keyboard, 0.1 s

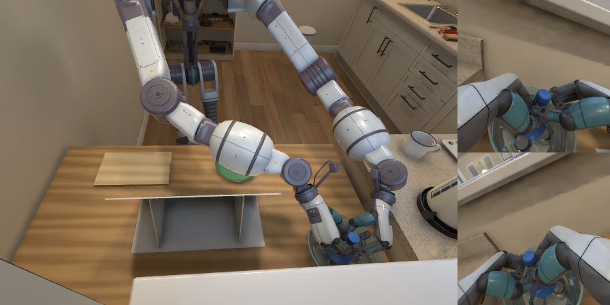R 379 646 237, 77 61 -17, -22 1 -97, 0, tips 22 44 152, 24 70 154, 9 56 79. L 388 677 236, -69 68 -22, -30 1 95, 1, tips 22 -42 152, 25 -70 154, 9 -56 78. Base. Camera 761, 5 76 65, 100 -6 0

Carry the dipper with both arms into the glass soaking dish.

R> a1 f3 L> f2 x1
